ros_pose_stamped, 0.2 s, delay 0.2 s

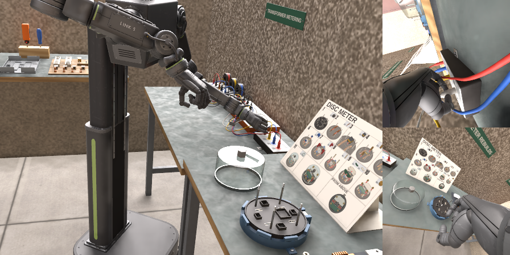R 396 -342 352, 0 0 -100, 98 17 0, 12, tips 14 22 91, 14 57 92, 5 37 62, -8 34 55, -18 33 50. L 541 321 54, 78 42 -46, -51 85 -8, 2, tips 14 -28 90, 16 -47 93, 6 -38 51, -9 -37 46, -19 -35 42. Base. Camera 717 -1281 731, -30 87 -40, 93 36 8
right_pose: {position: {x: 0.3964, y: -0.3419, z: 0.3519}, orientation: {x: 0.643, y: 0.766, z: 0.002, w: 0.001}}
right_gripper: {position: 0.0120}
right_thumb: {thumb_x: 0.0143, thumb_y: 0.0221, thumb_z: 0.0907}
right_index: {index_x: 0.0143, index_y: 0.0567, index_z: 0.0918}
right_middle: {middle_x: 0.0054, middle_y: 0.0367, middle_z: 0.0622}
right_ring: {ring_x: -0.0080, ring_y: 0.0335, ring_z: 0.0554}
right_little: {little_x: -0.0179, little_y: 0.0326, little_z: 0.0500}
left_pose: {position: {x: 0.5413, y: 0.3211, z: 0.0545}, orientation: {x: -0.249, y: 0.818, z: 0.104, w: 0.508}}
left_gripper: {position: 0.0017}
left_thumb: {thumb_x: 0.0144, thumb_y: -0.0284, thumb_z: 0.0905}
left_index: {index_x: 0.0162, index_y: -0.0471, index_z: 0.0930}
left_middle: {middle_x: 0.0056, middle_y: -0.0383, middle_z: 0.0514}
left_ring: {ring_x: -0.0088, ring_y: -0.0371, ring_z: 0.0461}
left_little: {little_x: -0.0190, little_y: -0.0353, little_z: 0.0420}
base: {forward: 0.0000, left: 0.0000, turn_left: 0.000}

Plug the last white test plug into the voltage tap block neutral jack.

right_pose: {position: {x: 0.3960, y: -0.3423, z: 0.3518}, orientation: {x: 0.643, y: 0.766, z: 0.002, w: 0.001}}
right_gripper: {position: 0.0118}
right_thumb: {thumb_x: 0.0143, thumb_y: 0.0214, thumb_z: 0.0906}
right_index: {index_x: 0.0149, index_y: 0.0567, index_z: 0.0917}
right_middle: {middle_x: 0.0054, middle_y: 0.0368, middle_z: 0.0623}
right_little: {little_x: -0.0178, little_y: 0.0326, little_z: 0.0501}
left_pose: {position: {x: 0.5403, y: 0.3210, z: 0.0576}, orientation: {x: -0.249, y: 0.818, z: 0.104, w: 0.508}}
left_gripper: {position: 0.0003}
left_thumb: {thumb_x: 0.0152, thumb_y: -0.0326, thumb_z: 0.0891}
left_index: {index_x: 0.0162, index_y: -0.0418, index_z: 0.0902}
left_middle: {middle_x: 0.0055, middle_y: -0.0373, middle_z: 0.0540}
left_ring: {ring_x: -0.0088, ring_y: -0.0360, ring_z: 0.0476}
left_little: {little_x: -0.0179, little_y: -0.0343, little_z: 0.0441}
